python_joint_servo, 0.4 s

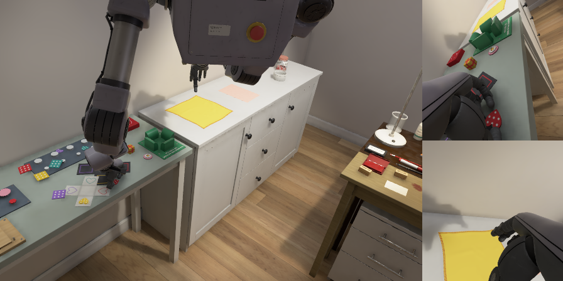R joints 28 -15 59 161 51 -170, 623 -14 195, 0 0 -100, 100 0 0, 96, tips 15 -12 123, 26 105 124, 5 106 125, -16 106 122, -40 102 103. L joints -39 12 89 39 -15 -42, 152 326 -2, 2 7 -100, -96 28 0, 17, tips 16 -24 108, 23 -69 109, 5 -43 74, -11 -40 66, -27 -38 60. Torso joints 777. Base. Camera -855 189 872, 82 -17 -55, -14 -98 10
right.servo_j([0.487, -0.253, 1.028, 2.818, 0.891, -2.974])
right.gripper.move(0.096)
right.move_thumb(0.015, -0.012, 0.123)
right.move_index(0.026, 0.105, 0.124)
right.move_middle(0.005, 0.106, 0.125)
right.move_ring(-0.016, 0.106, 0.122)
right.move_little(-0.040, 0.102, 0.103)
left.servo_j([-0.674, 0.206, 1.547, 0.681, -0.264, -0.734])
left.gripper.move(0.017)
left.move_thumb(0.016, -0.024, 0.108)
left.move_index(0.023, -0.069, 0.109)
left.move_middle(0.005, -0.043, 0.074)
left.move_ring(-0.011, -0.040, 0.066)
left.move_little(-0.027, -0.038, 0.060)
torso.move(0.777)
base.move(0.000, 0.000, 0.000)

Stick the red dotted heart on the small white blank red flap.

right.servo_j([0.486, -0.254, 1.030, 2.818, 0.891, -2.975])
left.servo_j([-0.674, 0.205, 1.543, 0.678, -0.265, -0.733])
left.gripper.move(0.012)
left.move_thumb(0.016, -0.027, 0.109)
left.move_index(0.023, -0.062, 0.109)
left.move_middle(0.005, -0.044, 0.074)
